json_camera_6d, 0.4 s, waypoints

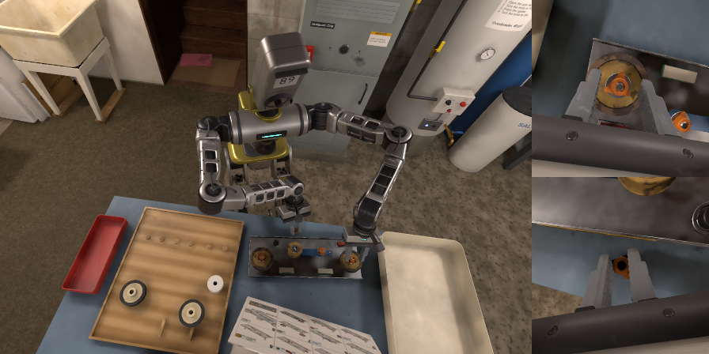R 116 207 1066, 9 84 54, -94 25 -23, 18. L 308 279 947, -5 85 52, -100 -3 -4, 42. Base. Camera 1014, 5 -55 -83
{"right": {"position": [0.116, 0.207, 1.066], "rotation": [0.324, 0.485, -0.812, -0.941, 0.251, -0.226], "gripper": 0.018}, "left": {"position": [0.308, 0.279, 0.947], "rotation": [0.023, 0.522, -0.853, -0.999, -0.029, -0.045], "gripper": 0.042}, "base": [0.000, 0.000, 0.000]}

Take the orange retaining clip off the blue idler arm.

{"right": {"position": [0.116, 0.208, 1.067], "rotation": [0.324, 0.486, -0.812, -0.941, 0.250, -0.227], "gripper": 0.000}, "left": {"position": [0.307, 0.282, 0.952], "rotation": [0.021, 0.522, -0.853, -0.999, -0.031, -0.043], "gripper": 0.042}, "base": [0.000, 0.000, 0.000]}
